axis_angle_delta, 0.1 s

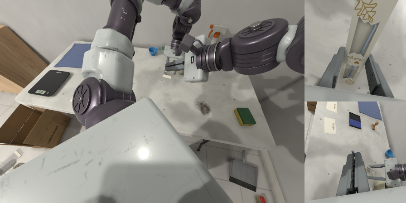R 297 274 292, -27 75 -60, 46 65 60, 3. L 431 374 117, -33 -24 -91, -59 81 0, 42. Camera 93 59 543, 29 43 -86, 83 -56 0

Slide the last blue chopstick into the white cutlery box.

right position: 0.5 0.0 -2.1; rotation: 0.61 -0.79 0.00 4.7; gripper: 0.0
left position: 0.0 0.0 0.0; rotation: 0.21 0.17 -0.96 0.1; gripper: 4.1
